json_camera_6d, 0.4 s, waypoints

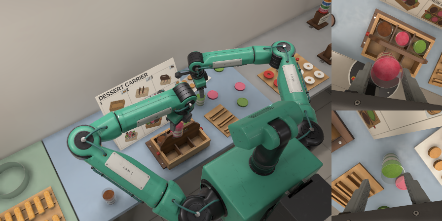R 170 -100 1513, 17 57 81, -25 -76 59, 61. L 50 54 1231, -7 51 85, 68 -60 42, 53. Base. Camera 1280, -3 -60 -80
{"right": {"position": [0.170, -0.100, 1.513], "rotation": [-0.952, 0.307, -0.013, -0.254, -0.765, 0.592], "gripper": 0.061}, "left": {"position": [0.050, 0.054, 1.231], "rotation": [-0.732, -0.609, 0.306, 0.678, -0.604, 0.420], "gripper": 0.053}, "base": [0.000, 0.000, 0.000]}

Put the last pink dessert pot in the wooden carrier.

{"right": {"position": [0.179, -0.110, 1.526], "rotation": [-0.937, 0.348, -0.038, -0.305, -0.755, 0.580], "gripper": 0.061}, "left": {"position": [0.089, 0.086, 1.286], "rotation": [-0.554, -0.732, 0.396, 0.831, -0.463, 0.307], "gripper": 0.048}, "base": [0.000, 0.000, 0.000]}
